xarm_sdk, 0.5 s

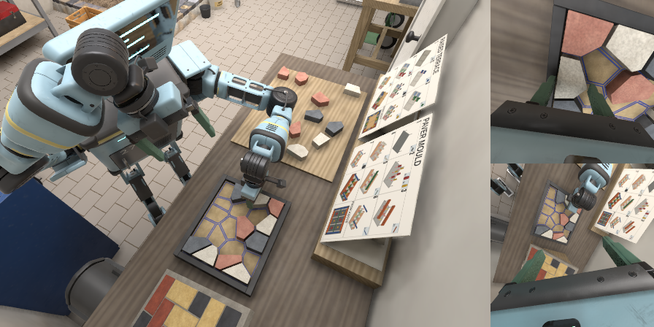R 471 12 495, 19 31 -93, 39 85 36, 110. L 488 191 56, 0 0 -100, 42 -91 0, 62. Base. Camera 819 -101 927, -44 34 -83, 62 78 -1
right.set_servo_cartesian([471.0, 11.8, 495.4, 158.7, 2.6, 154.5])
right.set_gripper_position(850)
left.set_servo_cartesian([488.4, 191.2, 55.9, -180.0, 0.0, 24.7])
left.set_gripper_position(480)
base.move(0.0, 0.0, 0.0)

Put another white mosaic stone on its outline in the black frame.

left.set_servo_cartesian([482.0, 239.4, 86.2, -180.1, -0.1, 22.4])
left.set_gripper_position(619)
base.move(0.0, -0.1, 0.0)
